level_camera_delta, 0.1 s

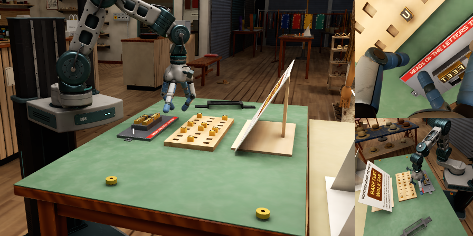R 3 327 1345, -1 100 0, -94 -1 33, 27, tips 0 -24 158, 124 0 138, 0 23 158, -123 0 139. Base. Camera 400, 0 27 96, 100 0 0

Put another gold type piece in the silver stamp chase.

R556501506500500499501t500500500i500500500m500500500r500500500 B500500500
